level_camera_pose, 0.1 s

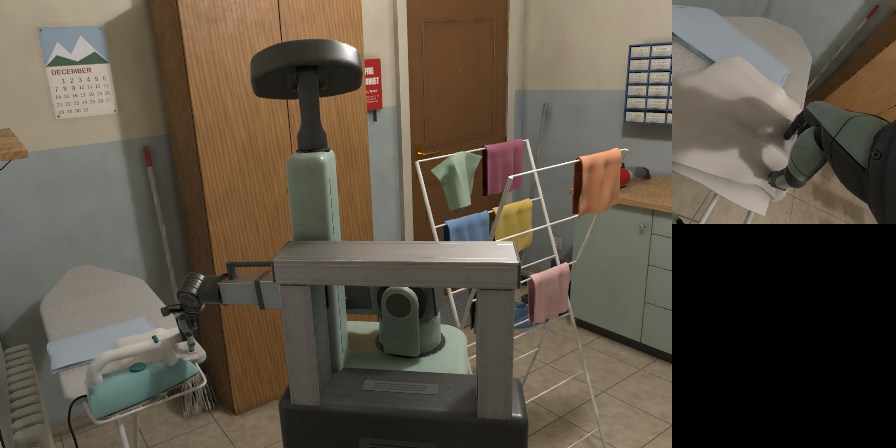R -486 757 1447, 0 100 0, -50 0 87, 37, tips 15 11 124, 15 83 125, 6 43 74, -10 40 66. Camera 1656, -2 28 96, 100 7 0
R378689612500600500450500587037t500500500i500500500m500500500r500500500

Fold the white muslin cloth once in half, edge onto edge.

R379689611500600500450500587048t500492500i500506501m500500499r500500499
